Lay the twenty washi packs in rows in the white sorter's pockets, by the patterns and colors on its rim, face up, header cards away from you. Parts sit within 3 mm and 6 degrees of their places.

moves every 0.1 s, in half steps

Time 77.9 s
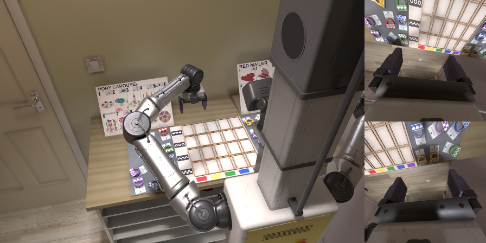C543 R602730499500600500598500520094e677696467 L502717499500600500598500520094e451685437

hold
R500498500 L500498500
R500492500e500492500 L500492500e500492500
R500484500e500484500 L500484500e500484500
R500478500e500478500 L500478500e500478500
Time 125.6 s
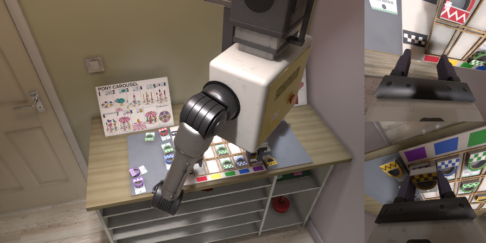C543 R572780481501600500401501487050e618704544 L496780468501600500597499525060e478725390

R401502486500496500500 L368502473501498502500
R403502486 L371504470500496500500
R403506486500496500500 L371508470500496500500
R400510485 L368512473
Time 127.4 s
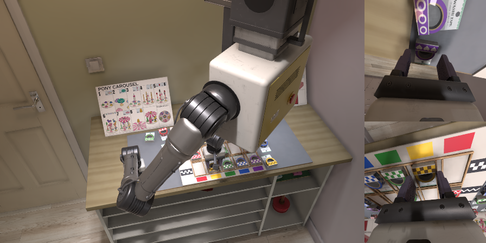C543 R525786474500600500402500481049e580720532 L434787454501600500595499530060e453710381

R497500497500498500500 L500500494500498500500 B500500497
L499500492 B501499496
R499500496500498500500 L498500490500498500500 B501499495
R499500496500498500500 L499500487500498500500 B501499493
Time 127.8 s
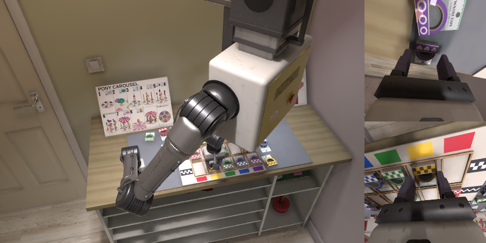C543 R525786474500600500402500481049e580720531 L434787455501600500595499530060e452710381

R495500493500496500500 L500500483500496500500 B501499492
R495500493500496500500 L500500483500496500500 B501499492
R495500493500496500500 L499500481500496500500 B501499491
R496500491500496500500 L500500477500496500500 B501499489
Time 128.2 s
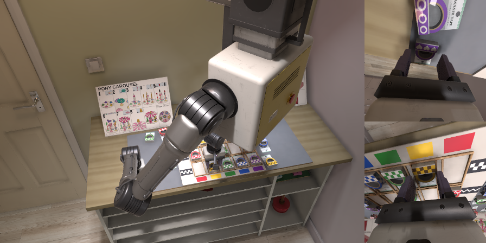C543 R525786474501600500402501481049e581721531 L434787454501600500595499530060e451709381

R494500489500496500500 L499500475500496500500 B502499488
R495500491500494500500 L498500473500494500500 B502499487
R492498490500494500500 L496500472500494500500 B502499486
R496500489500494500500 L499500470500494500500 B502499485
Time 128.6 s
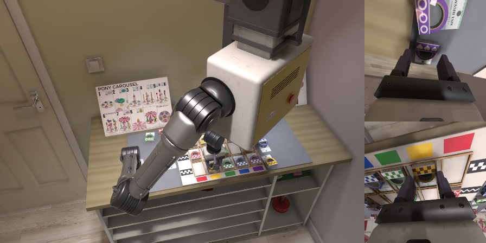C543 R525786474501600500402501481049e582721529 L434787454501600500595499530060e448708380

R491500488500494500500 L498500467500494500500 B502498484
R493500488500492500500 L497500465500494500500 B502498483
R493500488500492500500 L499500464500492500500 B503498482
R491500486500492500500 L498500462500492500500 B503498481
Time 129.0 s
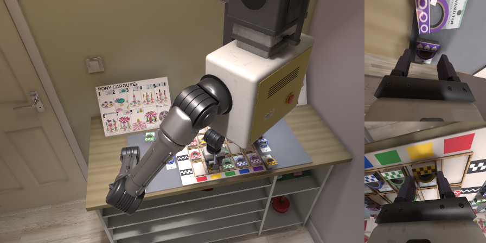C543 R525786474501600500402501480049e584722528 L434787454500600500595500530060e445706381

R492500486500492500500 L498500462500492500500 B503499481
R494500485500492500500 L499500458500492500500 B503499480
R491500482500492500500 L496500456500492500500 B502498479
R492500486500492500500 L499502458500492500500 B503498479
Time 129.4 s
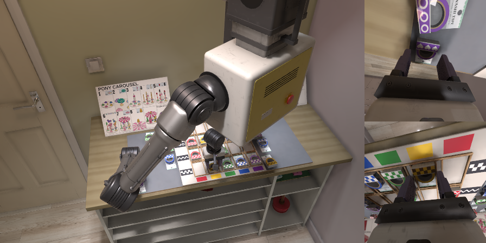C543 R525786474501600500402501480049e586722525 L434787454501600501595499530060e442703381

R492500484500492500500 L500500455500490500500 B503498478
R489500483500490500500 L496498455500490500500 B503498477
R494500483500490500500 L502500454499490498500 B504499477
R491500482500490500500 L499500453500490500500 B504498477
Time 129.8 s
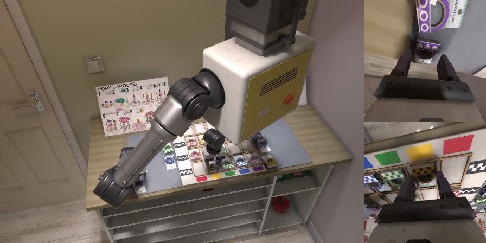C543 R525786474501600500402501480049e588723523 L434787453501600500595499531060e437699383

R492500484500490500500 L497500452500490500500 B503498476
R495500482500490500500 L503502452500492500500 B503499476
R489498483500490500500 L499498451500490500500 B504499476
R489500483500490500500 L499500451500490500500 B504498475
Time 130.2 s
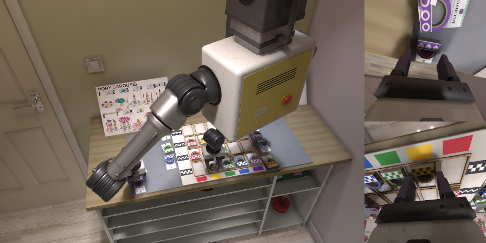C543 R525786474501600500402501480049e590723520 L434787453501600500595499531060e432694386

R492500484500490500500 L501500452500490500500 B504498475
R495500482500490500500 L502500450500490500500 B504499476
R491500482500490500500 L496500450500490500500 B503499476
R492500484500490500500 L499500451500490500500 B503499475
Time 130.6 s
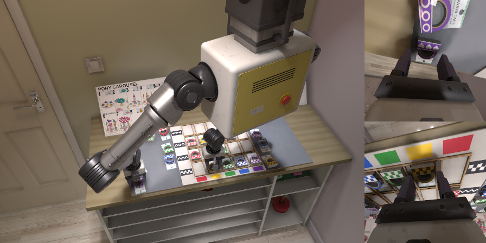C543 R525786474501600500402501480049e592724517 L434787453501600501595499531060e426688391

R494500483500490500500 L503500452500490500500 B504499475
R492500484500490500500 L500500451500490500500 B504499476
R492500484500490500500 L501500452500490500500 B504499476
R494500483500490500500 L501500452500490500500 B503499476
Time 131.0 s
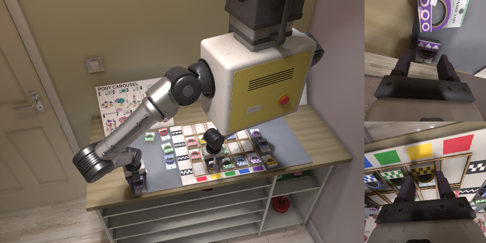C543 R525786474501600500402501479049e593724515 L434787453500600500595500531060e421683396

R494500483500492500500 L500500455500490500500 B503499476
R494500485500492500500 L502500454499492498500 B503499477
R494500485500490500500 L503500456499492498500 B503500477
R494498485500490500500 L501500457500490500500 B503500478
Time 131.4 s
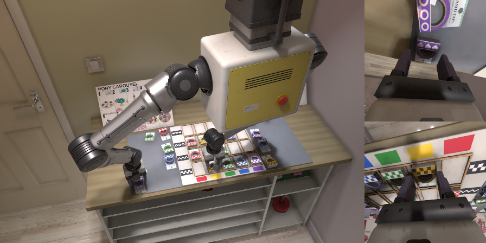C543 R525786474501600500402501479049e595724512 L434787453501600500595499531060e416678403

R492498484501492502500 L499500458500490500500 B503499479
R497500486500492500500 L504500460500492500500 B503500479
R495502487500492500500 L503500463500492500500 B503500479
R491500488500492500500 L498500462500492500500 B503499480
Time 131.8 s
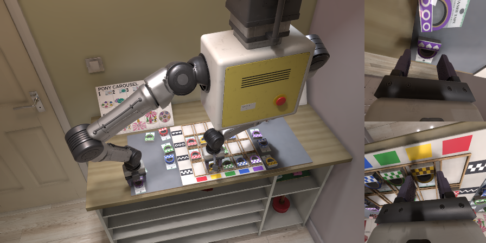C543 R525786474500600500402500480049e597724509 L434787453501600500595499531060e413674410

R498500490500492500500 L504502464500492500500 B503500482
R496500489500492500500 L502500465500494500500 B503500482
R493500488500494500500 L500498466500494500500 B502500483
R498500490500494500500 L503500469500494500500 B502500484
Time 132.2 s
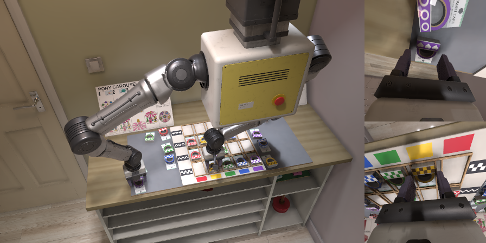C543 R525786474501600500402501480049e597724507 L434787453501600500595499531060e411671416

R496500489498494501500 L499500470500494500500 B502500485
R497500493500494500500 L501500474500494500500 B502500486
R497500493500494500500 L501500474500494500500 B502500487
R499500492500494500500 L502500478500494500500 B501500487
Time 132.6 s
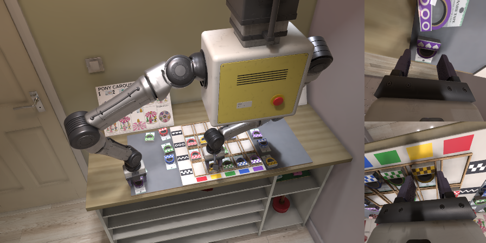C543 R525786474501600500402501479049e598724506 L434787452501600501595499532060e409669421

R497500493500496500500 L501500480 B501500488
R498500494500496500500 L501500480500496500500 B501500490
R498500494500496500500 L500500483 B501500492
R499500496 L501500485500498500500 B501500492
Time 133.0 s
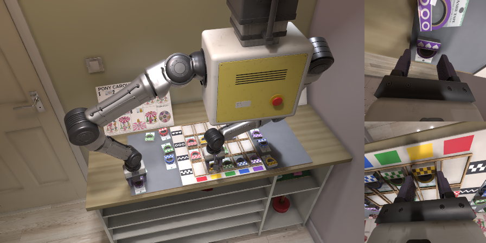C543 R525786474501600500402501479049e599724504 L434787452501600501595499531060e408668424

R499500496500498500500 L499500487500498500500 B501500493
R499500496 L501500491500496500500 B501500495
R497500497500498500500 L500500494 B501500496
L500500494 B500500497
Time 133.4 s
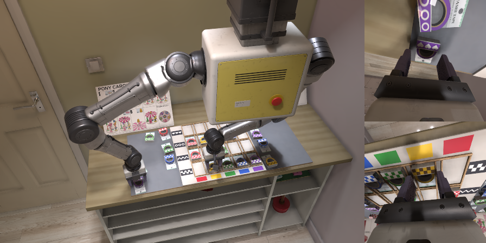C543 R525786474501600500402501479049e599724504 L434787453501600501595499532060e408668425

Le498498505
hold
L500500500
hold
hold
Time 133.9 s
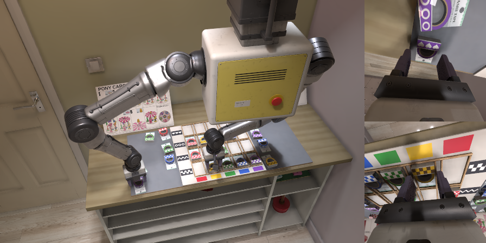C543 R525786474501600500402501479049e599724503 L434787452501600501595499531060e408668426

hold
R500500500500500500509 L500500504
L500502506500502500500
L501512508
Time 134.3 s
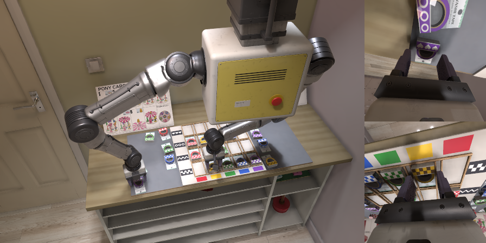C543 R525786474501600500402501479049e599724503 L434787453501600501595499531060e408668427

L503522507499502503500
L502526506
L501526502
L500518500
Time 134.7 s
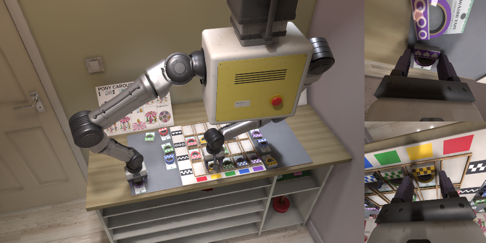C543 R525786474501600500402501479058e599724503 L435793454500600500595500530060e410673426

L500512500499500498489
hold
hold
hold
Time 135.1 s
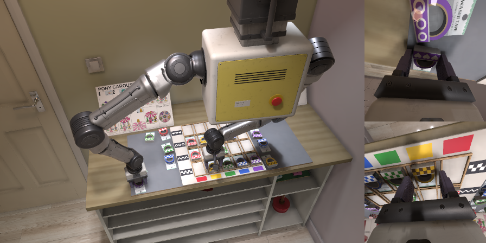C543 R525786474501600500402501479058e599724503 L434794454500600500595500530052e411675426

hold
hold
R500498500 L499498498
R504490500 L499488498
R511480502 L500474500
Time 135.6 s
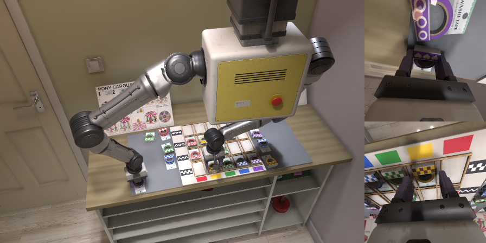C543 R525785474501600500402501479058e600724504 L434793454500600500595500530050e410674426

R520474503 L503458503501502502500
R532476505 L509448507500506500500
R543486505500498500500 L524452519500516500500
R550496507 L541462534500530500500
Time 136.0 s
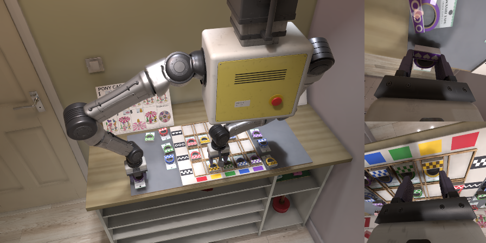C543 R532780475500600500402500479058e606723506 L437783456500600500597500524050e406666428

R553502505500498500500 L566480550500546500500
R552502506 L584494564500560500500
R552500508500498500500 L599500574500570500500
R552500506 L603500581500574500500
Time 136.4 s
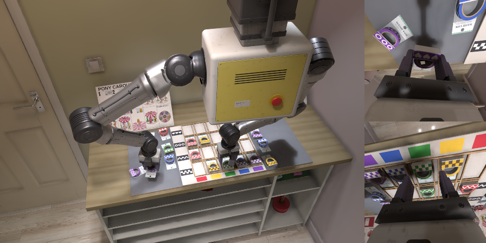C543 R543780476500600500403500478058e617722509 L454780469500600500598500481050e410676432

R552500506 L606500582500574500500
R552500506500498500500 L605502580499576498500
R552500508 L605502580499576498500
R550500507 L603500581500576500500
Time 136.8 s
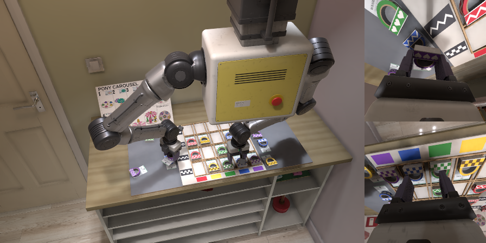C543 R555780477500600500403500477058e628719511 L477780487500600500572500431050e420696442

R552500506499498498500 L606500582500576500500
R552502506 L605500580500574500500
R552500508500498500500 L606500582500574500500
R552500506 L603500581500576500500
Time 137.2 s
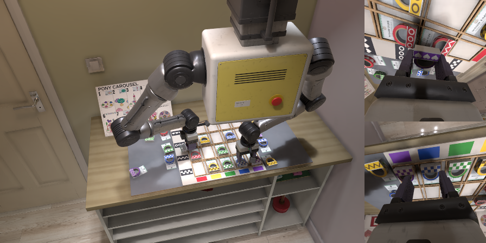C543 R566780479500600500403500475058e638715512 L501780504500600500523500403050e435712462

R552502506 L603500581500576500500
R550504507500498500500 L603502581500574500500
R552508506 L605506580499574498500
R552510506 L605508580499576498500
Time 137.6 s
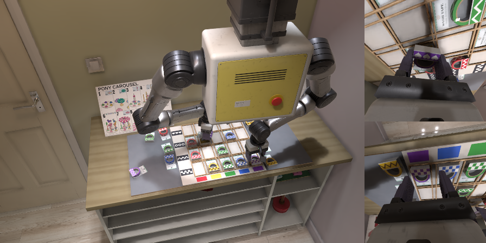C543 R577781480500600500403500474058e648710512 L524781522500600500466500406050e453717485

R552512506 L605510580500576500500
R552516506500498500500 L605510580500576500500
R552518506 L603510581500574500500
R550516507 L600512577502572499500
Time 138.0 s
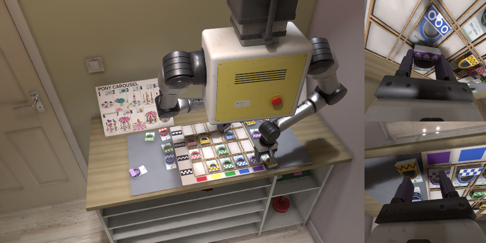C543 R588784481500600500404500473058e657705511 L547784540499600500420499440050e476715507

R545514506500498500500 L589510567501564497500
R536512504 L572508554499554498500
R522508502 L547506538500538500500
R513504501 L528504524500522500500
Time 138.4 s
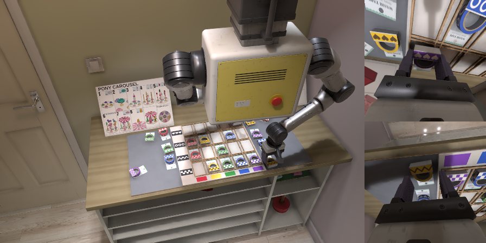C543 R597787482500600500404500473058e663702510 L563785552500600500403500476050e496709516

R504502500 L512502508
L503500503502502499500
hold
hold
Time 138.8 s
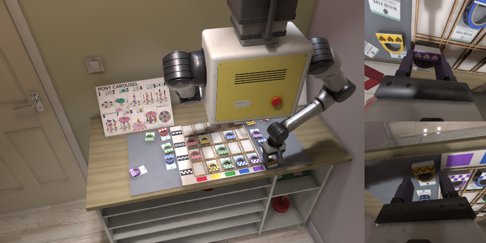C543 R597787482500600500404500473058e663701510 L565786553500600500402500480050e498708517

R500510500 L499510498
R502522499 L497522499
R502526499 L497526499
R500522500 L500522500
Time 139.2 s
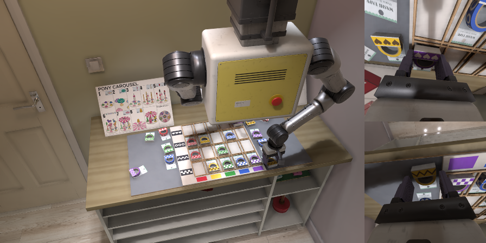C543 R598791482500600500404500473058e662703509 L564790553500600500402500480050e500709516

R498516501 L501516502
R500512500500500500491 L500510500500502500510
L500504500
hold
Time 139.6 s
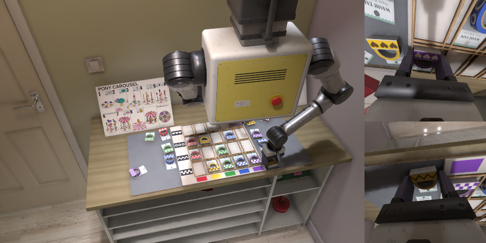C543 R598794482500600500404500473058e661704509 L564792553500600500402500481050e502709515

hold
hold
hold
R500498500
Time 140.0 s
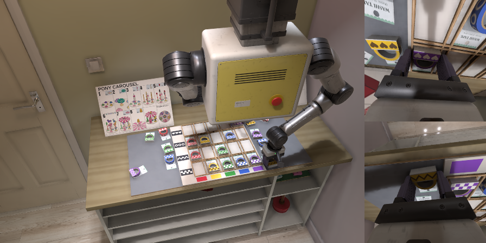C543 R597794482500600500404500473050e661704509 L564792553500600500402500481060e502709515

R500488500 L500488500
R500474500 L497474499500498500500
R498458501 L491460499500490500500
R494450502 L480454499500480500500
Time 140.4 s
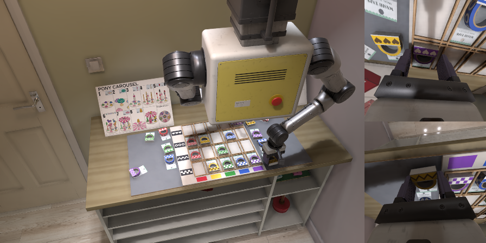C543 R597788482500600500404500473050e663702509 L564787553500600500402500478060e498709516

R482454505 L460460496500464500500
R471464507 L440472493498446501500
R452480508 L418488488498430501500
R438494511498502501500 L408498488500418500500
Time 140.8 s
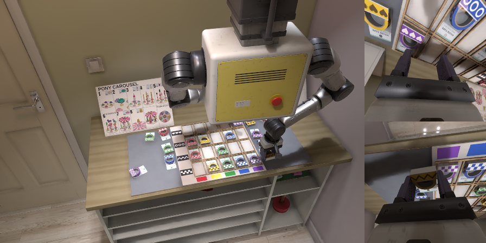C543 R591780484500600500404500473050e661702512 L552780552500600500418500443060e483711513

R428500513 L401502486500412500500
R426500513500504500500 L403502486500410500500
R426500513 L403502486500410500500
R424500514 L403502486500412500500
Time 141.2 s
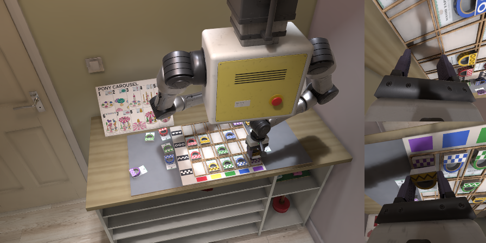C543 R575780487500600500403500475050e648709515 L530780549500600500472500404060e466715501

R425500516501502502500 L403500488500412500500
R425500516 L403500488500410500500
R426500513500502500500 L403502488498410501500
R424500514500504500500 L401502486498410501500
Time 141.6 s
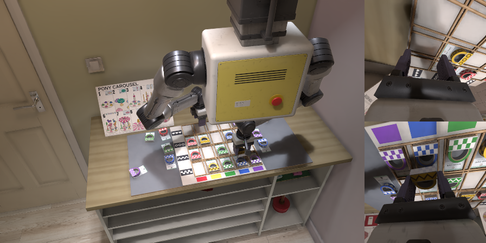C543 R559780490499600500403499476050e633714518 L509780546501600500539499408060e454717488

R424502514 L401504488501412502500
R426504513500502500500 L403506488501412502500
R427508515500502500500 L405510487500410500500
R425512516 L403516486500410500500
